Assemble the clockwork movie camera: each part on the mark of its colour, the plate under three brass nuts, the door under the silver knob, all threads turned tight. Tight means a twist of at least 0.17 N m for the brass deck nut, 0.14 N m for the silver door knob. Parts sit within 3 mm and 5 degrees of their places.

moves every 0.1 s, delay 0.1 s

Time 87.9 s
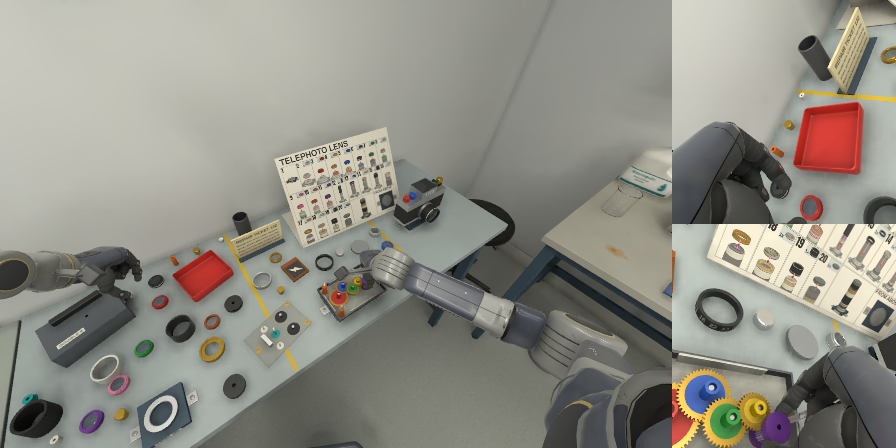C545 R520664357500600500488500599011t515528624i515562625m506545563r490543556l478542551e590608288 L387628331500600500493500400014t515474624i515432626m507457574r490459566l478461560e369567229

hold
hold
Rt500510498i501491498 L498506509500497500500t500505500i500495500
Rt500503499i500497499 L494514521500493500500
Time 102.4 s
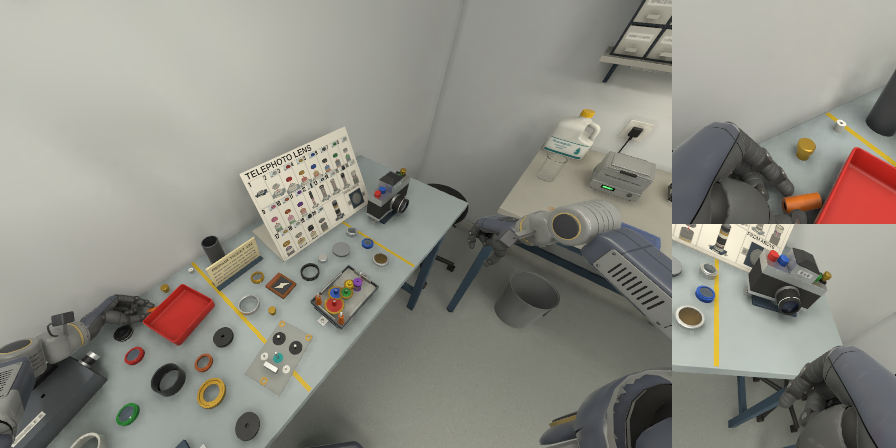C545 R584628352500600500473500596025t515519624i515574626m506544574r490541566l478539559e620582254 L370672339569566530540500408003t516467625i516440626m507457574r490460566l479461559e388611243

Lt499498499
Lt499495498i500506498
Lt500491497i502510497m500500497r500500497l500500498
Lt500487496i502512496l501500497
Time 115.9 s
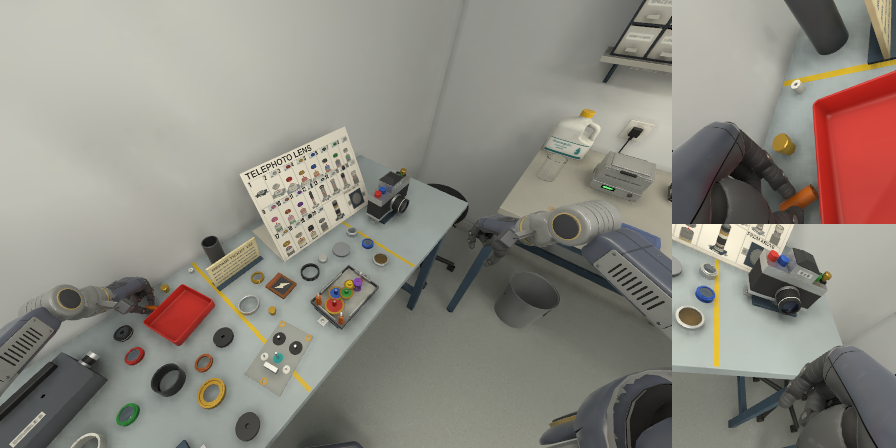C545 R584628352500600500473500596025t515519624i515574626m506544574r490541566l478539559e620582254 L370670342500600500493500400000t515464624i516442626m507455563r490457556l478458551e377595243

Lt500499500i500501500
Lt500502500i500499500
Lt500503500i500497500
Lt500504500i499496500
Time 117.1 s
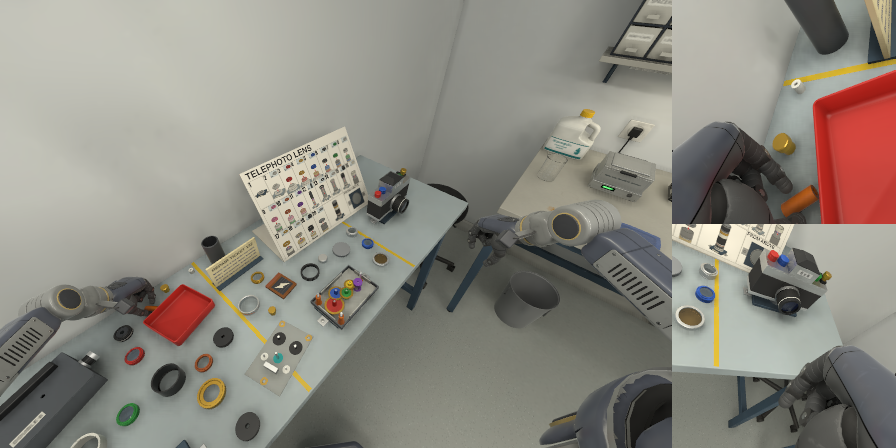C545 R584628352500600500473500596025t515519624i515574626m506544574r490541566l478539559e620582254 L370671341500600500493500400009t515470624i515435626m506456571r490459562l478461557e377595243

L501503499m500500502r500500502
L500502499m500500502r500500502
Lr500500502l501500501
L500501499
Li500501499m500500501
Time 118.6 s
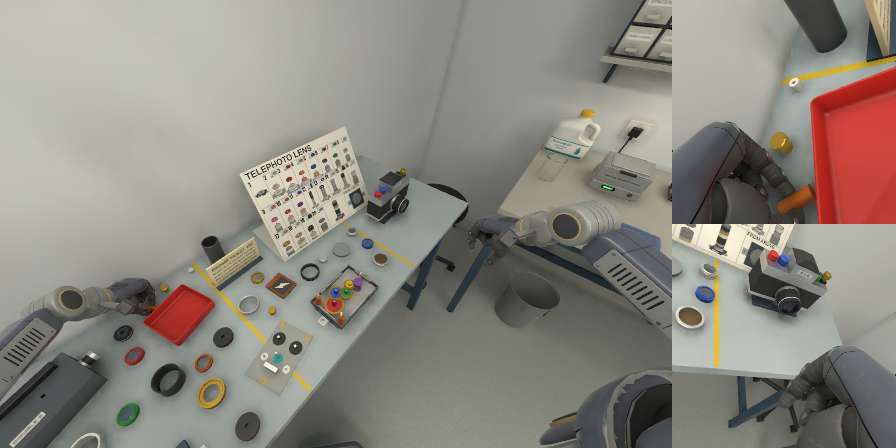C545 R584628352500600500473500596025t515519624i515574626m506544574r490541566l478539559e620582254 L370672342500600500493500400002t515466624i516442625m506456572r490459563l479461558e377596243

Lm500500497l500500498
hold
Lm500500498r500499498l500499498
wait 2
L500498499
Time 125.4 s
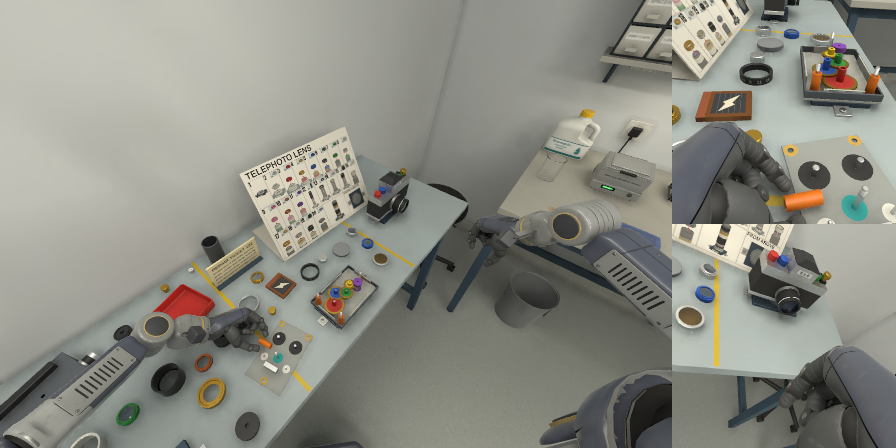C545 R584628352500600500473500596025t515519624i515574626m506544574r490541566l478539559e620582254 L450671318559576475461500408011t515471624i515434625m507457574r490460566l479461559e386610238

hold
hold
hold
hold
hold
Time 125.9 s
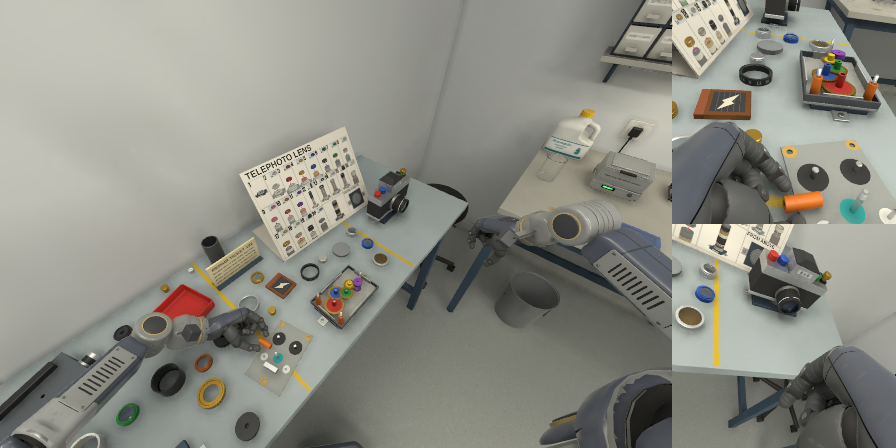C545 R584628352500600500473500596025t515519624i515574626m506544574r490541566l478539559e620582254 L450672319563573473461500408011t515471624i515434625m507457574r490460566l479461559e387611238

L499500499
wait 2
Lt500499500i500502500
Lt500497500i500504500
hold
Lt500497500i500504500
Lt500497500i501504500
Lt500497500i501504500
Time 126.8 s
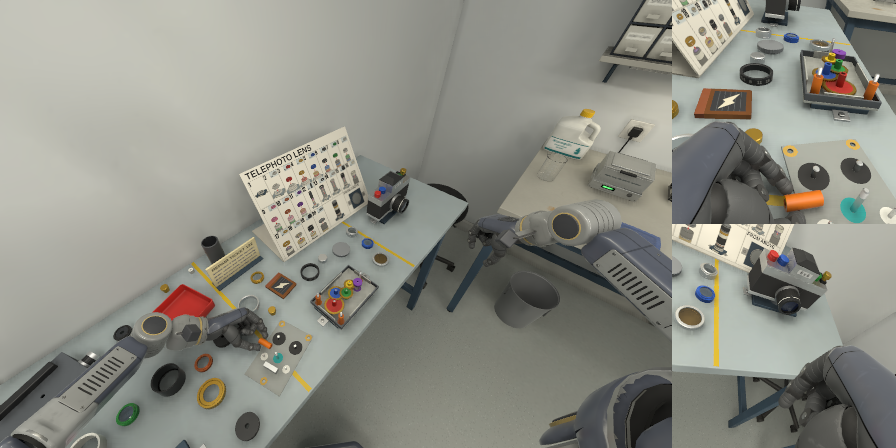C545 R584628352500600500473500596025t515519624i515574626m506544574r490541566l478539559e620582254 L450672319563573473461500408006t515468624i515438625m507457574r490460566l479461559e387611238

Lt500497500i501505500
Lt500499500i500502500
Lt500496499i500504498m500500498r500499498l500500498
Lm500500497r500500497
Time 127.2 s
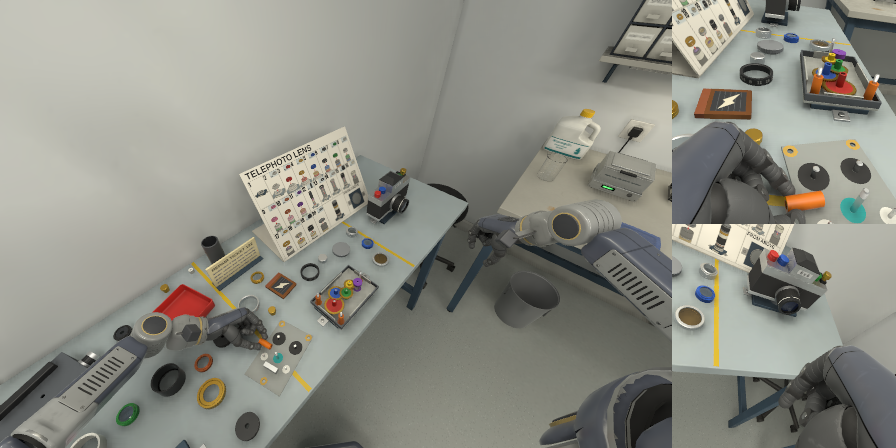C545 R584628352500600500473500596025t515519624i515574626m506544574r490541566l478539559e620582254 L450672319563573473461500408003t515467624i516441626m507457574r490460566l479461559e387611238

Lt501494498i501506498m500500497l501500497
Lm500500497r500500497
Lm500500497r500500497l501499498
Lt500495499i500504499r500499498l500499498
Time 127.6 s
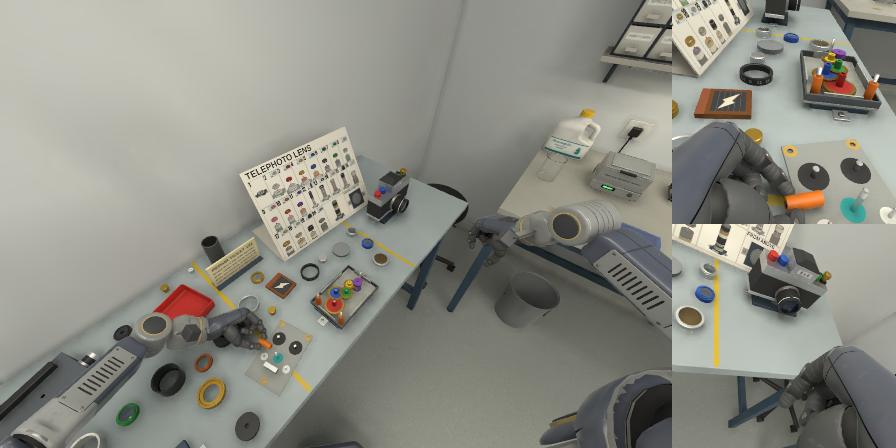C545 R584628352500600500473500596025t515519624i515574626m506544574r490541566l478539559e620582254 L450672318563573473461500408002t515467624i516442625m507457570r490460562l479461556e387611238

Lr500499498
hold
hold
L500497499
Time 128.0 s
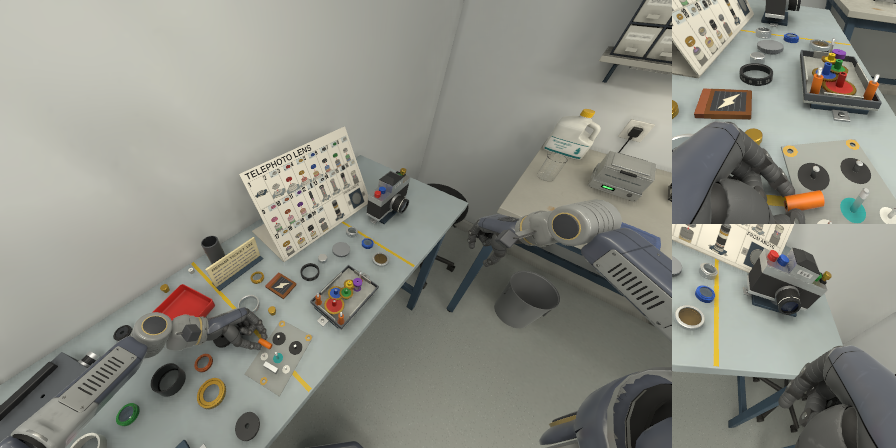C545 R584628352500600500473500596025t515519624i515574626m506544574r490541566l478539559e620582254 L450672319563573473461500408003t515466624i516442625m507457569r490459560l479460555e387611238

L500493499
L499489499
L500484499
L503476501501502502500e488485507
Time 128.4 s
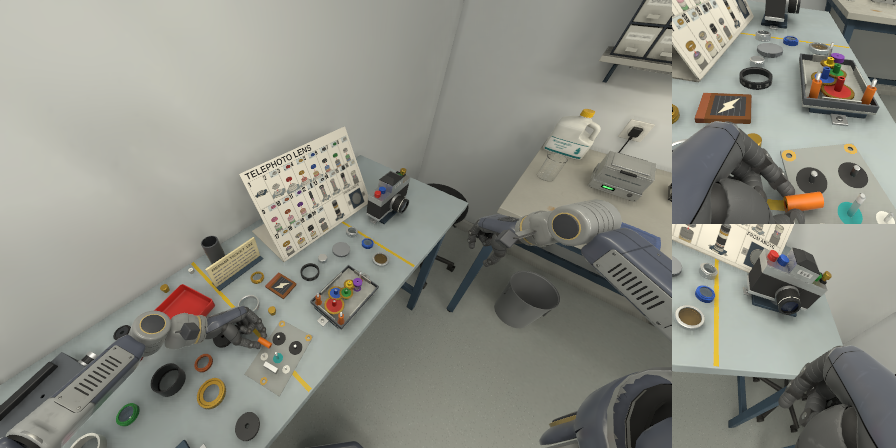C545 R584628352500600500473500596025t515519624i515574626m506544574r490541566l478539559e620582254 L450668318563573473461500408003t515466624i516442625m507457569r490459560l479460555e386609237

L508470504502505505500e484478516
L517469510505510510500e485474531
L526470515508515514500e489471545
L530475517510517515500e495470552
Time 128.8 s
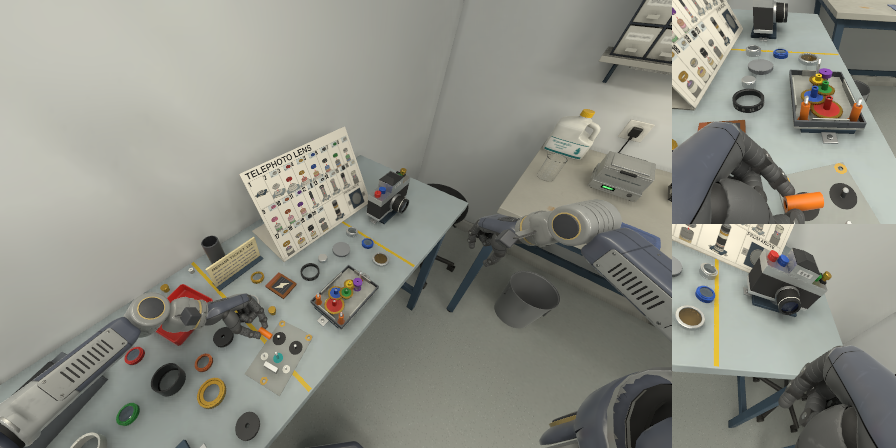C545 R584628352500600500473500596025t515519624i515574626m506544574r490541566l478539559e620582254 L455656322551581471450500413003t515466624i516442625m507457569r490459560l479460555e380598251

L531481517511517515500
L531485516513517515500
L530488515514517514500
L530490515515517512500
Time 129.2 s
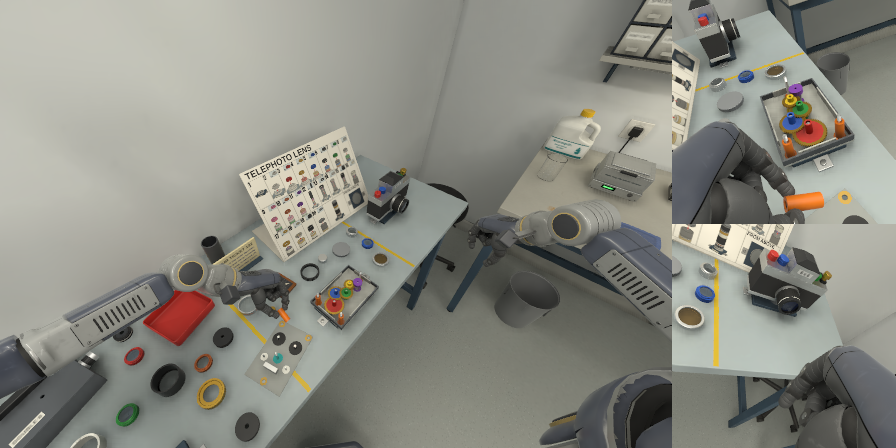C545 R584628352500600500473500596025t515519624i515574626m506544574r490541566l478539559e620582254 L468649330523595477429500430003t515466624i516442625m507457569r490459560l479460555e383587272

L530492515515517512500e521482540
L530494515516517511500e523483537
L529496516517517510500t502494499i501505499e524488531
L528497515518518509500m500499499e524492526
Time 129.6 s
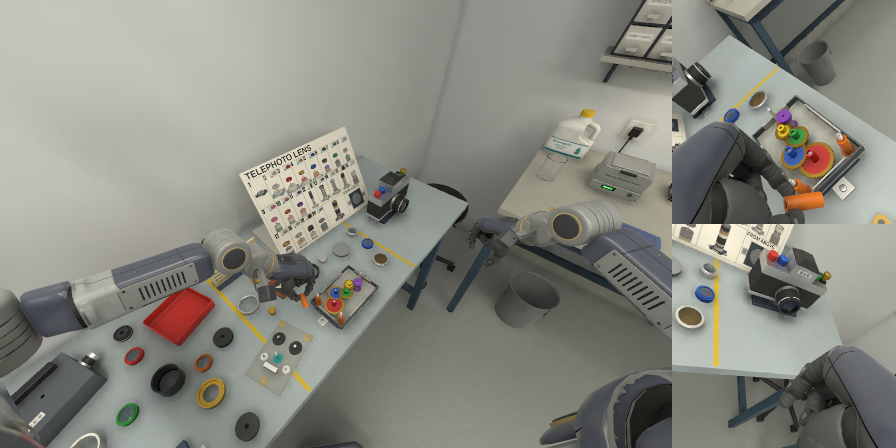C545 R584628352500600500473500596025t515519624i515574626m506544574r490541566l478539559e619582254 L480646338502600497413500451003t515466624i516442625m507457569r490459560l479460555e393580288

L528498514519518507500m500499498r500499499l500500499e523494522
L527499514519517506500t501494498
L527500514519517505500
L527501514519517503500
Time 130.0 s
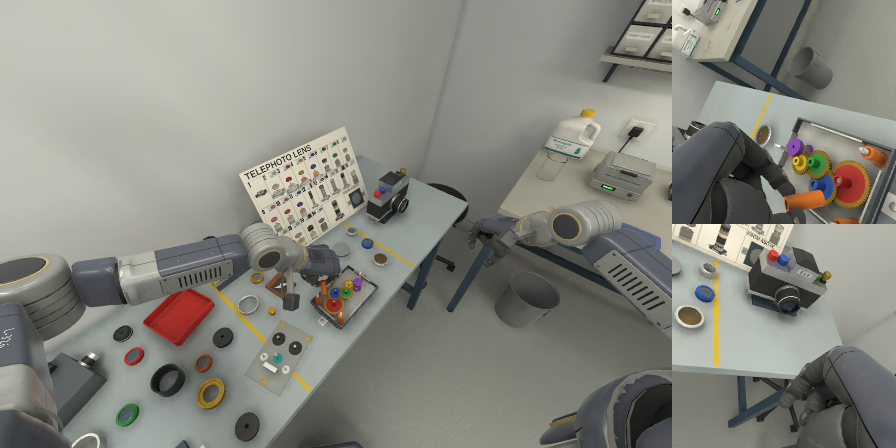C545 R584628352500600500473500596025t515519624i515574626m506544574r490541566l478539559e619582254 L491645345494597523404500473003t516466625i516441626m507456567r490458560l478460554e400578295

L526502514520518502500
L525503514520518501500e517503509
L525504514520517500500e517501509
L522505513518516499500e517503508
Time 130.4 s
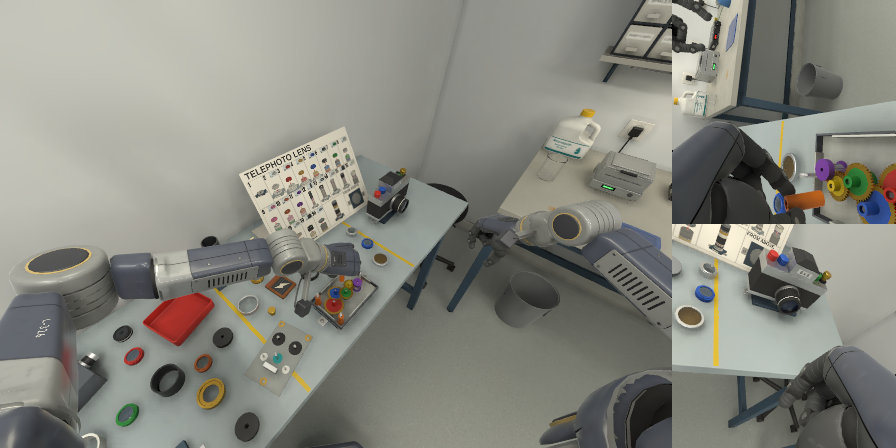C545 R584628352500600500473500596025t515519624i515574626m506544574r490541566l478539559e619582254 L505646354502584554400500504003t516466624i516441626m507456567r490458559l478460554e411580301

L520506511516514498500e515500507
L515506509513511497500e514493508
L510506506509508497500t500496499i500504499e516487510
L505504503m500500501l500500501
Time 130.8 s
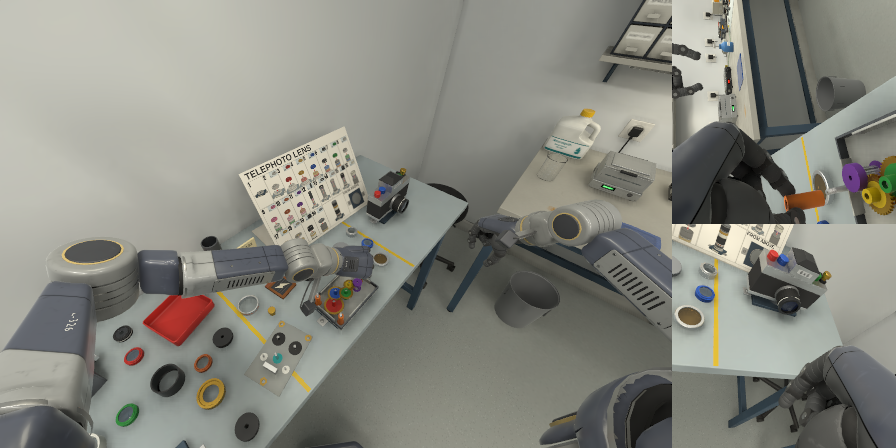C545 R584628352500600500473500596025t515519624i515574626m506544574r490541566l478539559e619582254 L513648359515571569402500522003t516466624i516441626m507456567r490458559l478460554e415579303

L501501500502501500500r500500501
hold
hold
hold
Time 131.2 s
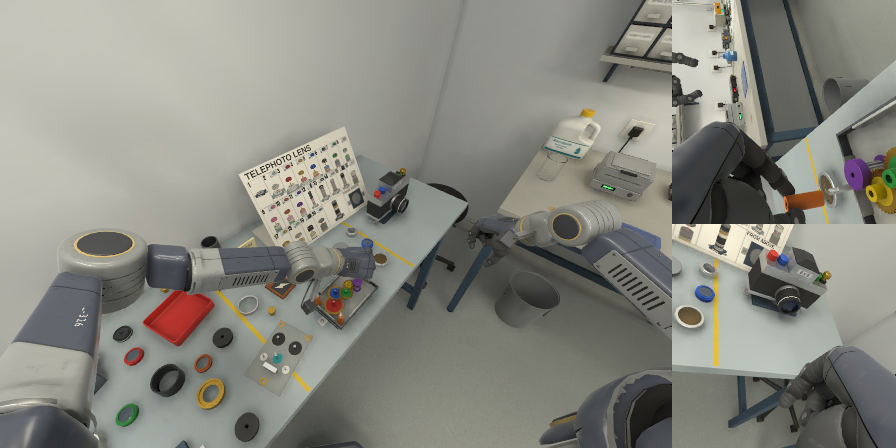C545 R584628352500600500473500596025t515519624i515574626m506544574r490541566l478539559e619582254 L515649361518568571403500525003t516466624i516441626m507456568r490458560l478460555e418577304

hold
L500499496
L500498496
hold
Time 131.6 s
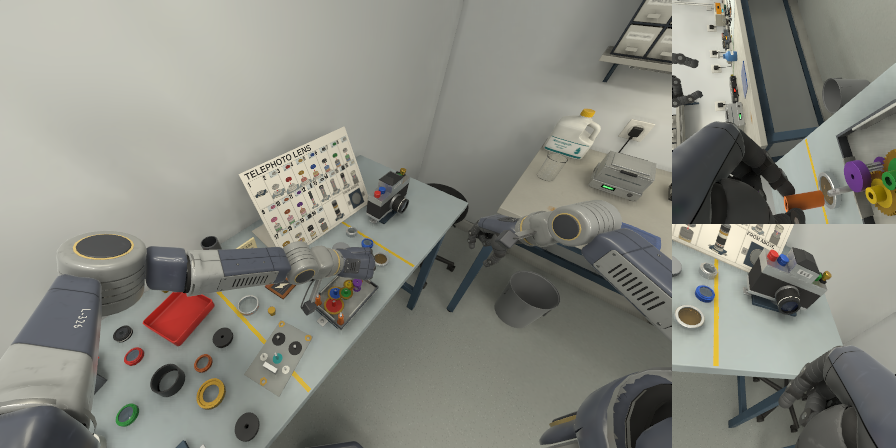C545 R584628352500600500473500596025t515519624i515574626m506544574r490541566l478539559e619582254 L515649360518568571403500525003t516466624i516441626m507456568r490458560l478460555e417579304

hold
hold
L498502499498500498500e497511496
L498504499496500495500e494525490
L499504498e495523490
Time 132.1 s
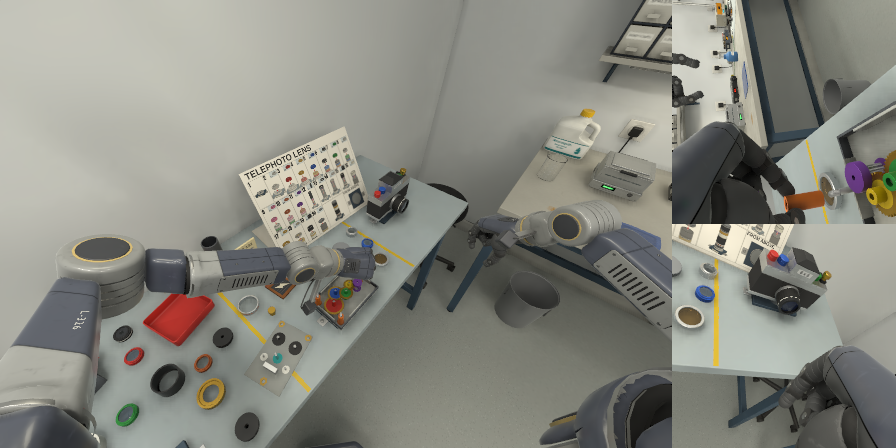C545 R584628352500600500473500596025t515519624i515574626m506544574r490541566l478539559e619582254 L515650360519569570403501525003t516466624i516441626m507456568r490458560l478460555e416580303

L500503498500500498500e499514494
L500504498e501509497
L500505498e501508497
hold
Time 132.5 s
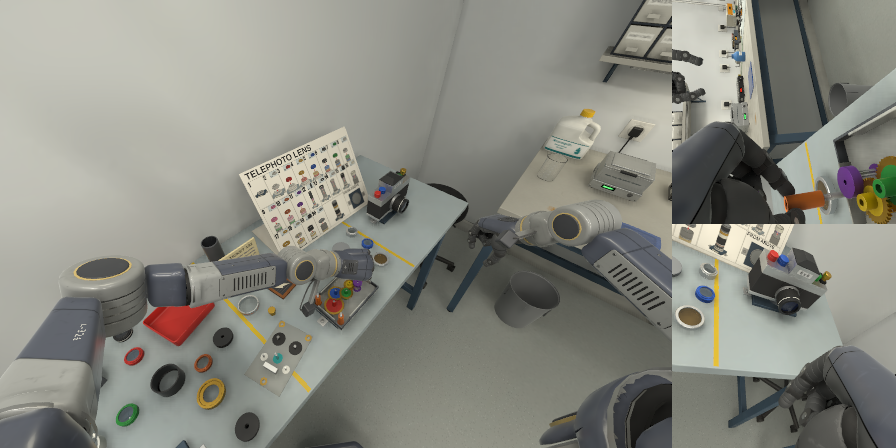C545 R584628352500600500473500596025t515519624i515574626m506544574r490541566l478539559e619582254 L515652360522569569403506525003t516466624i516441626m507456568r490458560l478460555e415587300

hold
hold
hold
L499499499
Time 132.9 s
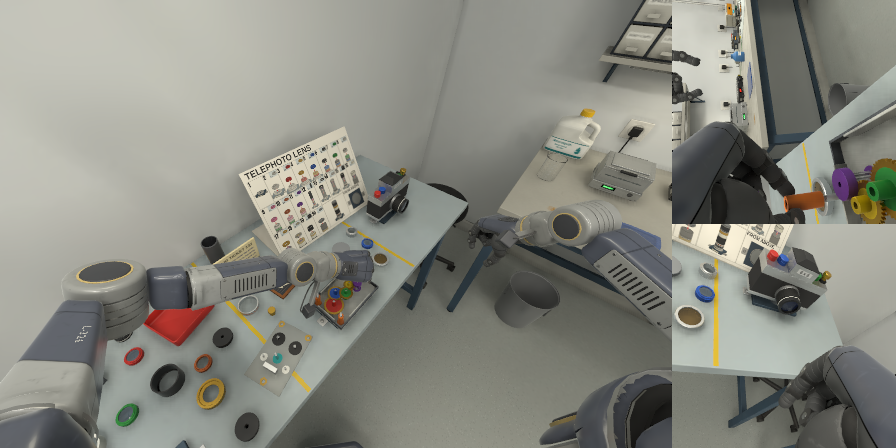C545 R584628352500600500473500596025t515519624i515574626m506544574r490541566l478539559e619582254 L515653360522569569403506525003t515466624i516441626m507456568r490458560l478460555e415588300

L499498500
hold
hold
hold
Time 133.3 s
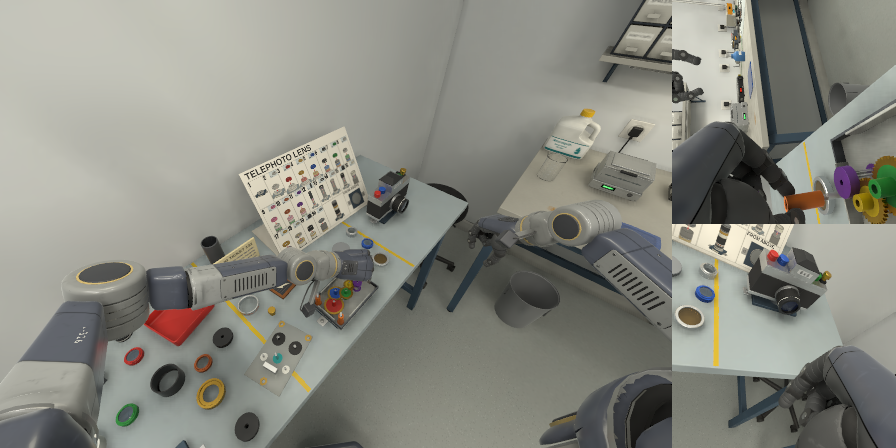C545 R584628352500600500473500596025t515519624i515574626m506544574r490541566l478539559e619582254 L515653360522569569403506525003t515466624i516441626m507456568r490458560l478460555e415588300

L499501498
L499503498
L499504498
L499505498
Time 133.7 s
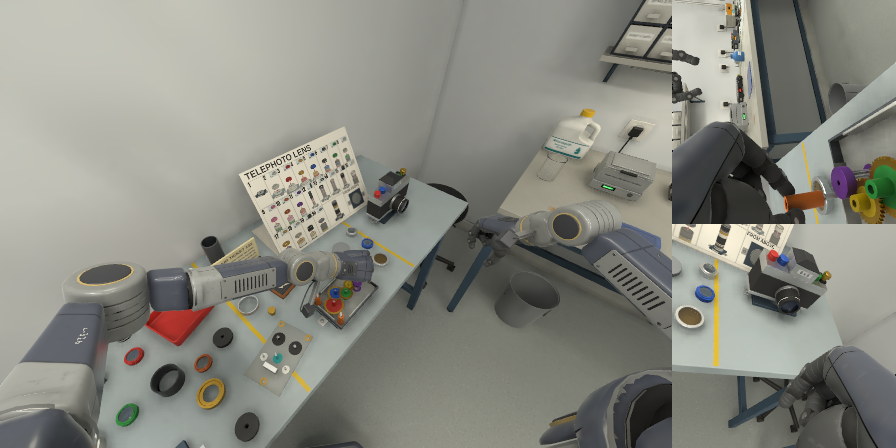C545 R584628352500600500473500596025t515519624i515574626m506544574r490541566l478539559e619582254 L515654360522569569403506525003t515466624i516441626m507456568r490458560l478460555e415590299

L499505498
L499504498
L500504498
L500505499
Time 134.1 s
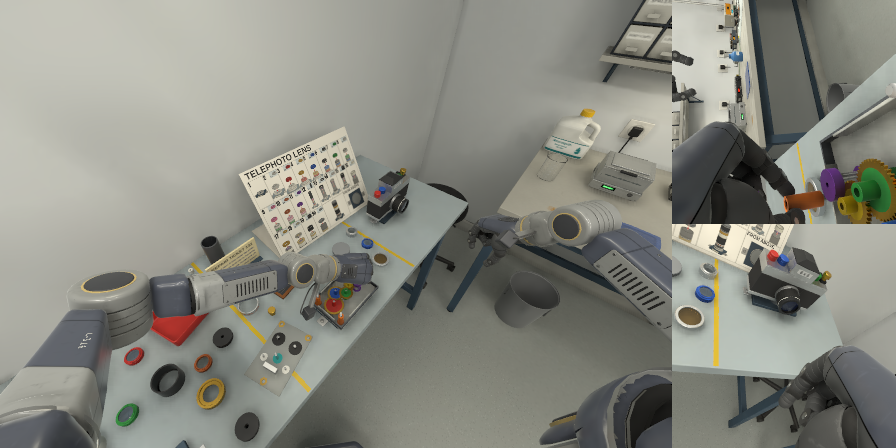C545 R584628352500600500473500596025t515519624i515574626m506544574r490541566l478539559e619582254 L515656360522569569403506525003t515466624i516441626m507456568r490458560l478460555e416593298

L499505499
L499504498
L499504498
L499505498
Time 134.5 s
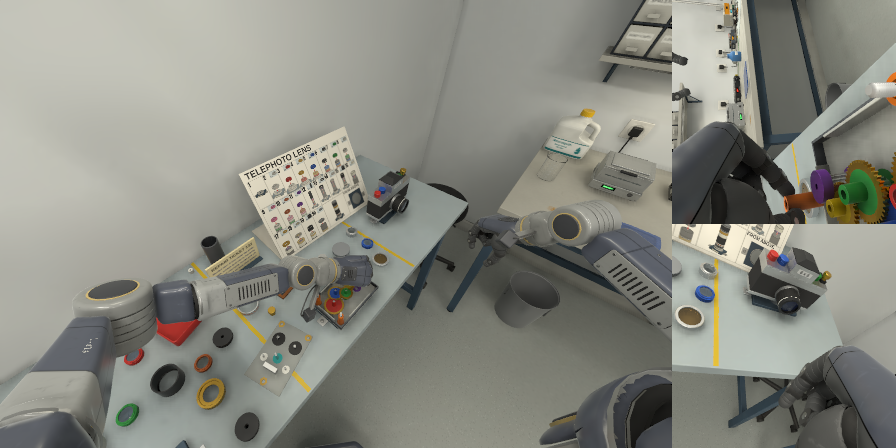C545 R584628352500600500473500596025t515519624i515574626m506544574r490541566l478539559e619582254 L515659360522569569403506525003t515466624i516441626m507456568r490458560l478460555e416596296

L499505498t499496499i501505498l501500500
L499504499
L500505499
L500505499
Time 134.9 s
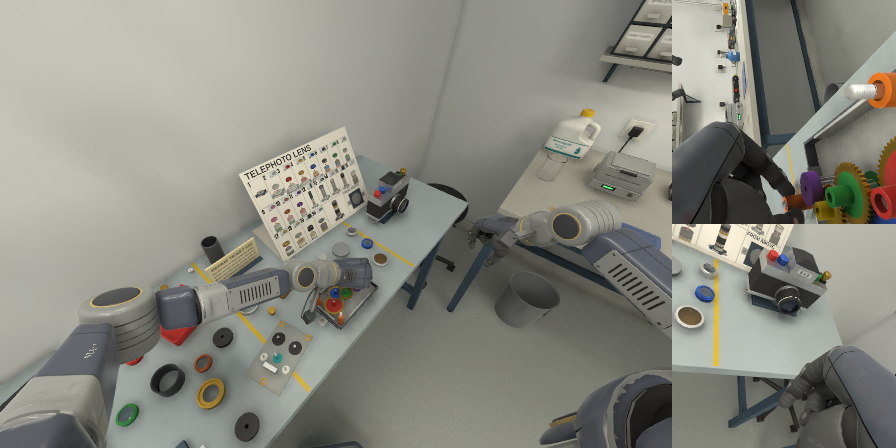C545 R584628352500600500473500596025t515519624i515574626m506544574r490541566l478539559e619582254 L515661360522569569403506525003t514466624i516441625m507455568r490458560l479460555e417600295

L499504499
L499504498
L499503498
hold
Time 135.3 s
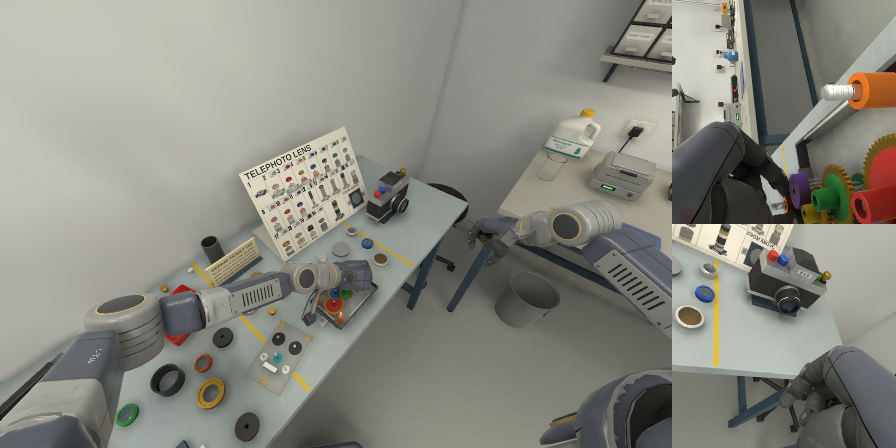C545 R584628352500600500473500596025t515519624i515574626m506544574r490541566l478539559e619582254 L515663360522569569403506525003t514466624i516442625m507455568r490458560l479460555e418602294

Lt502495499m500501500
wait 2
Rt500498501i500503501m500500503
Rt500490502i501512502m499501517
Rt500479501i503522500m498519539
Rt500473498i507525498m498550546
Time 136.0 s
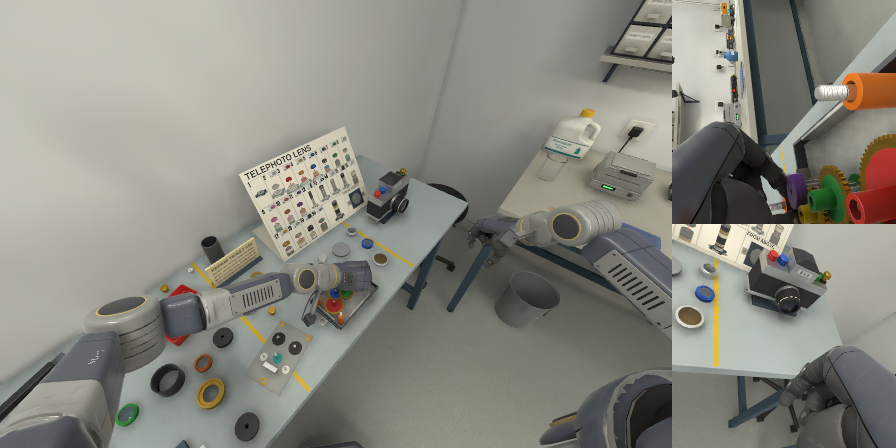C545 R584628352500600500473500596035t515513626i516582627m506543585r490541566l478539559e619582254 L515664360522569569403506525002t514466624i516442625m507456568r490458560l479460555e418602293

Rt500478497m500558532
Ri505510498m502542512
Rm502521501
hold
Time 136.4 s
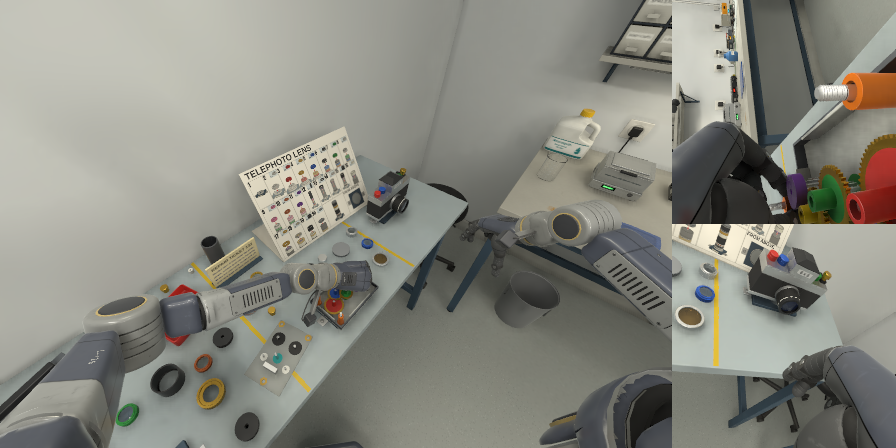C545 R584628352500600500473500596096t515488623i522604625m505599626r490541566l478539559e619582254 L515664360522569569403506525002t514466624i516442625m507456568r490458560l479460555e418602293

hold
hold
Le502511493
Le503519487
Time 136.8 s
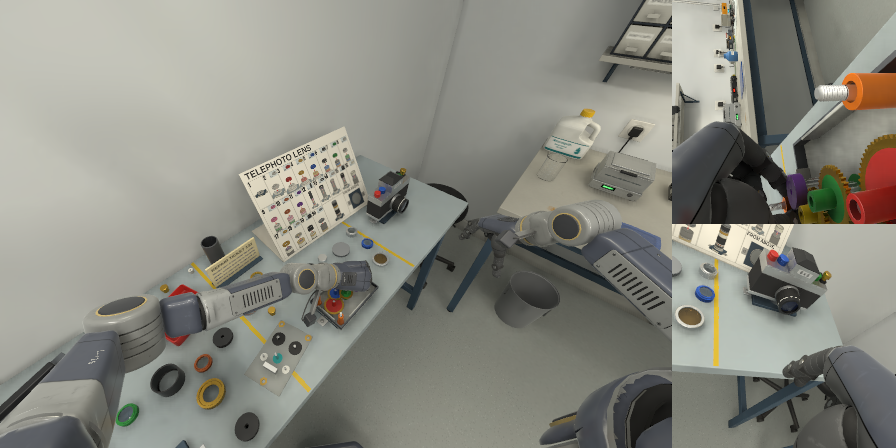C545 R584628352500600500473500596096t515487623i523606624m506606626r490541566l478539559e619582254 L515664360522569569403505525002t514466624i516442625m507456568r490458560l479460555e418604292

Le505519486
Rt500507501i500493501m500493499 Lt501497499i500502499e505515489
Rt500512501i500488501m500488499 Lt500499500i500501500
Rt500515501i500487501m500489500 Lt500501500i500499500
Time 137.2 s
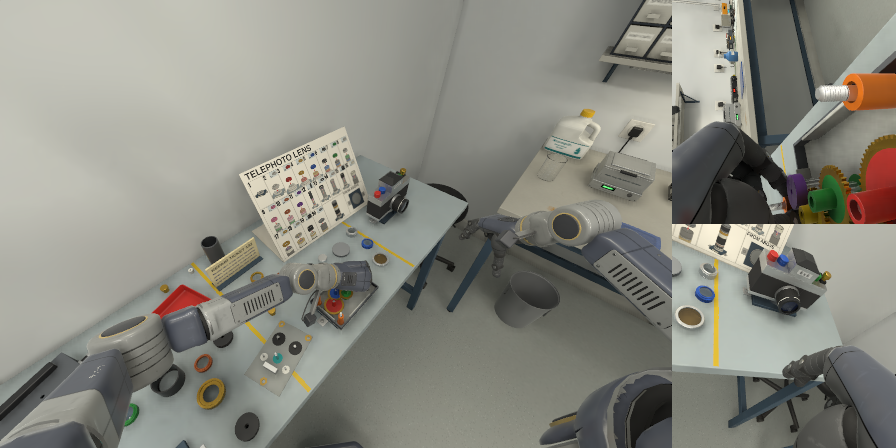C545 R584628352500600500473500596096t515491624i523601625m506602625r490541566l478539559e619582254 L515664360522569569403506525003t514466624i516441625m507456568r490458560l479460555e419610288

Rt500513500i501489499m500487500 Lt500503500i500498500
Rt500513500i501489500m500488500 Lt500504500i500496500
Rt500513500i500489500m500488500 Lt500506500i499494500m500500501r500500501l500500501
Rt500513500i500487500m500488500 Lt500506500i499493500m500500502r500501503l500500502
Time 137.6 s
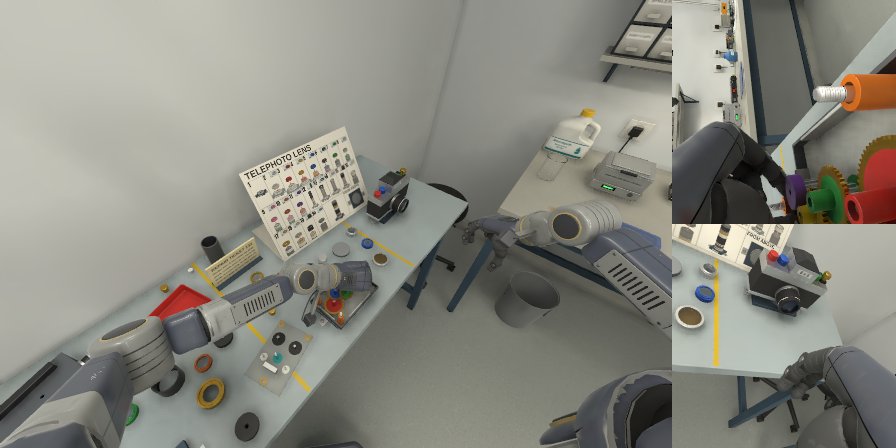C545 R584628352500600500473500596062t515508624i524585625m506586625r490541566l478539559e619582254 L515664360522569569403506525008t514470624i516438625m507456568r490458560l479460555e419610288

Rt500511500i500488500m500488500 Lt501504500r500502503
Rt500501500i500497500m500495500 Lm499500502r500501503l500500502
Rt500503500i500498500m500498500 Lm499500502r500500502l500500502
Rt500502500i500496500m500496500 Lm500500502r500500502
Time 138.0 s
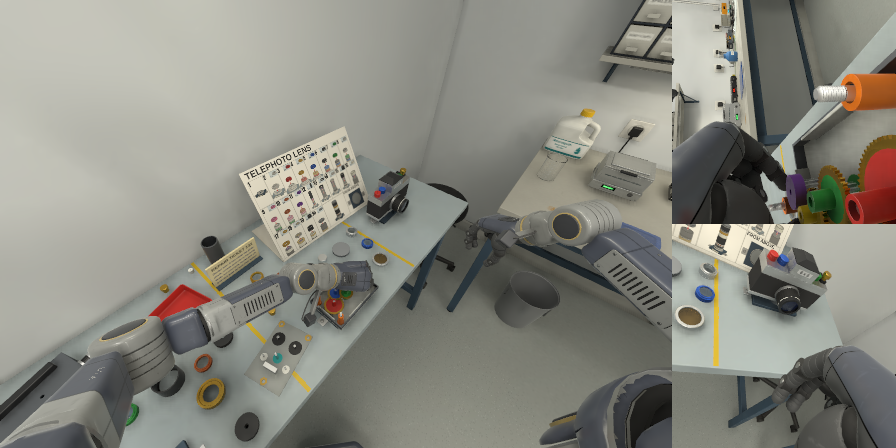C545 R584628352500600500473500596042t515518624i524575625m506575625r490541566l478539559e619582254 L515664360522569569403506525015t515474624i515432625m506456570r490460564l478460557e419610288

Lm500500502
Rt500501500i500499500m500499500 Lm500500502r500500501l500501501
Rt500506499i500498499m500498499 Lm500500502
Rt500501500i500499500m500499500 Lm500500502
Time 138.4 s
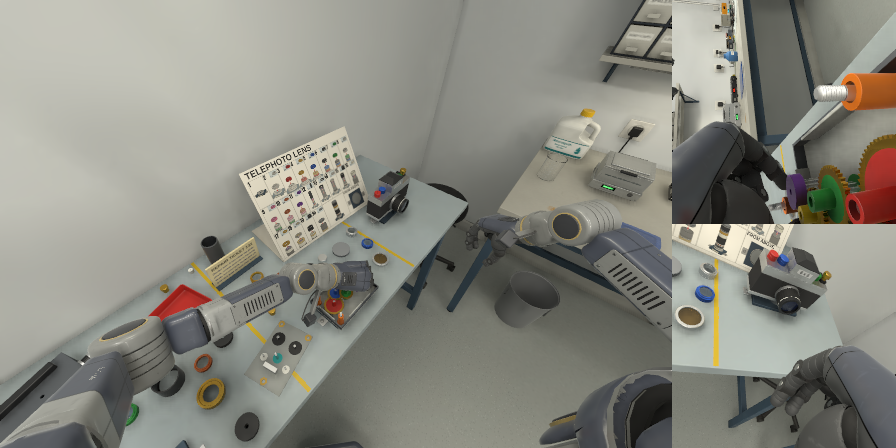C545 R584628352500600500473500596035t515522624i524571625m506572625r490541566l478539559e619582254 L515664360522569569403506525016t515475624i515432625m506457573r490460566l478461559e419610288

Rt500502500i500498500 Ll501500501
R496500497500498500500t501506499i499496499m500496499r500500498l501500498
R487502494500494500500t500500501i500501500m500499500r500500501l501500500
R476504489499488499500t500499500m500501500 L499495499
